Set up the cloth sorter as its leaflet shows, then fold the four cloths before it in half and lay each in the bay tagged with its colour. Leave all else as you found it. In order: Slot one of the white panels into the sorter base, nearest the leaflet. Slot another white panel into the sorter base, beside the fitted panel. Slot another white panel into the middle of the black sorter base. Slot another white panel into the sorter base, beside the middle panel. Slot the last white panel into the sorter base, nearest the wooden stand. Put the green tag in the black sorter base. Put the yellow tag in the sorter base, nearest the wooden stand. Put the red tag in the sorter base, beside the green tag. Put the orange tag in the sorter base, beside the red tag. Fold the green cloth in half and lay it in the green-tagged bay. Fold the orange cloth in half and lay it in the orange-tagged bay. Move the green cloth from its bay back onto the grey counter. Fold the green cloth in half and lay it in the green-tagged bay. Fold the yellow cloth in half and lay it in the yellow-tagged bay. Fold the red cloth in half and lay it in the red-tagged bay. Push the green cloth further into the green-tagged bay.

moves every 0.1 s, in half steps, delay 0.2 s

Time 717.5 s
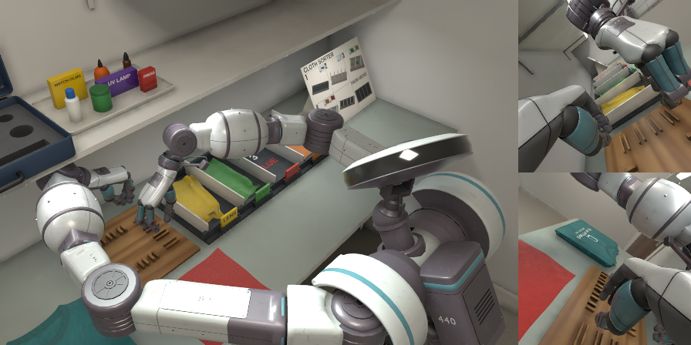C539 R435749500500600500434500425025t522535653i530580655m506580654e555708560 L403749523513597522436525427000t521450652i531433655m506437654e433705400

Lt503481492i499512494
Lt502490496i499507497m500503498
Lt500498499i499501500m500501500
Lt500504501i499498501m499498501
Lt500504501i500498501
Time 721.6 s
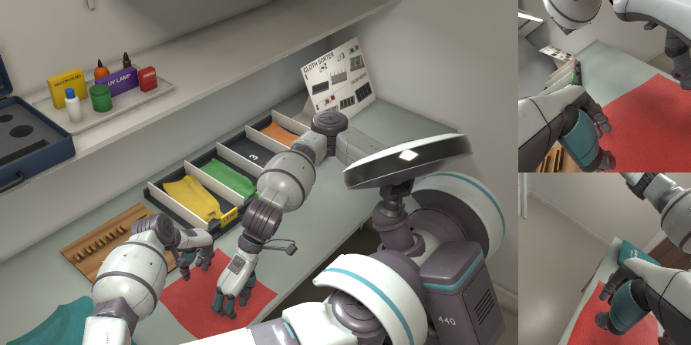C539 R493767440500600499434499425025t522535653i530580655m506580654e561712564 L464772478501600502434502425038t515490653i530431655m506432655e439703349

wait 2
Rt499493500i500494499m500493500 Lt500499500
Rt497480500i501494500m500493501
Rt497478500i501494500m500493501
Rt497480500i500494500m500493500
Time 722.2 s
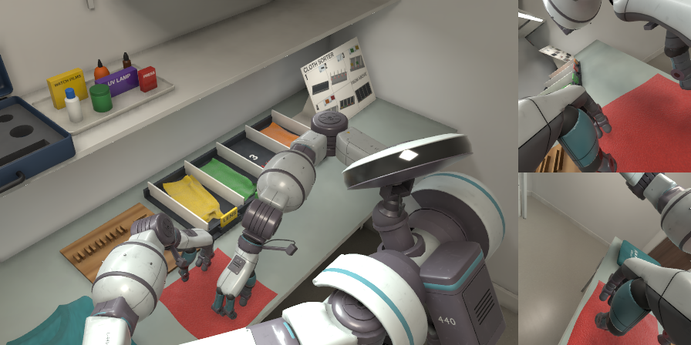C539 R493767440500600499434499425025t521532653i530577655m506577654e561712564 L464772478501600502434502425040t516492653i530432655m506432655e439703349

Ri499494499
hold
Ri500497500
hold
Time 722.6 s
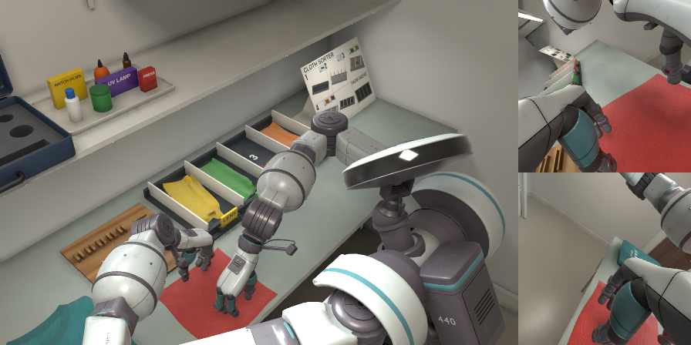C539 R493767440500600499434499425039t518510653i530570654m506569655e561712564 L464772478501600502434502425040t516492653i530432655m506432655e439703349

hold
L500504502
L500506502
L502510504
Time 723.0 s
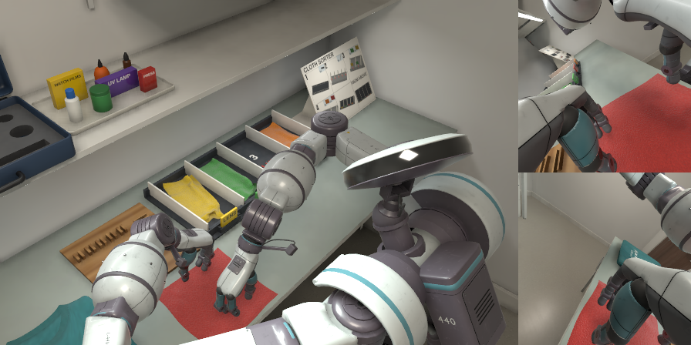C539 R493767440500600499434499425039t518509653i530568655m506569655e561712564 L464772478501600502434502425040t516492653i530432655m506432655e439703349

L502514504
L502518506
L502520506
L502520504
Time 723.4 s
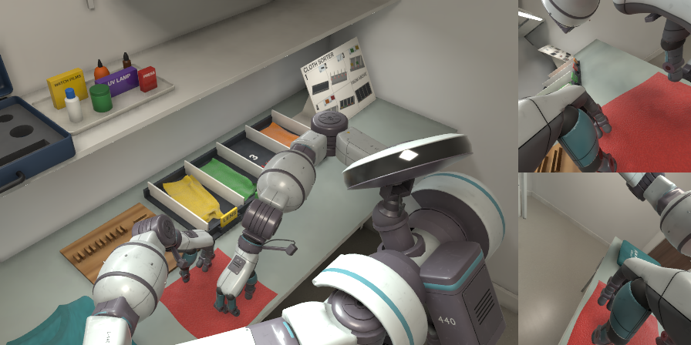C539 R493767440500600499434499425039t518509653i530568655m506569655e561712564 L464774479501600502434502425040t516492653i530432655m506432655e438704350

L500516500
L500512500
L500508500
hold
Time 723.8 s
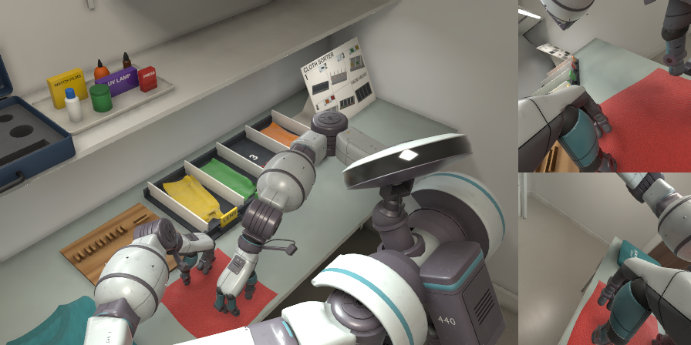C539 R493767440500600499434499425039t518509653i530568655m506569655e561712564 L464778479501600502434502425040t516492653i530432655m506432655e438706351

Lt500502500
Lt501502500
Lt502500501
Lt504485501
Lt503480500
Lt503481500
hold
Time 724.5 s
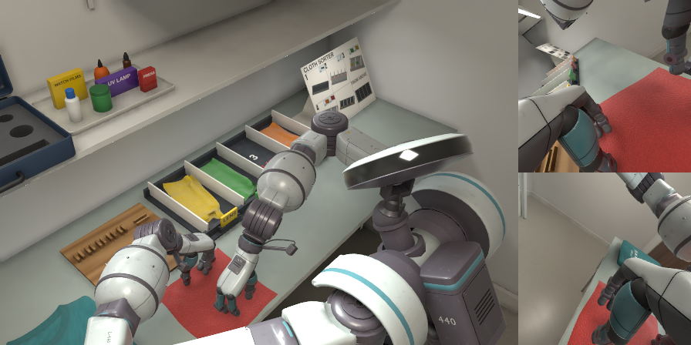C539 R493767440500600499434499425039t518509653i530568655m506569655e561712564 L464778479501600501434502425040t516492654i530432654m506432654e438706351

hold
hold
hold
hold
hold
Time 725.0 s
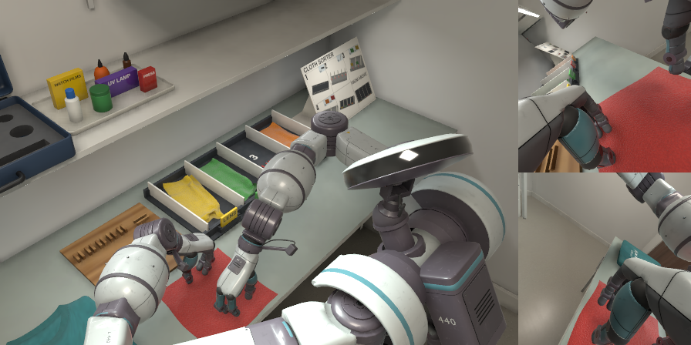C539 R493767440500600499434499425039t518509653i530568655m506569655e561712564 L464778479500600501434501425029t518481654i530432655m506432654e438706351

hold
hold
L504504502
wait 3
Lt502486500
Lt501487500
hold
hold
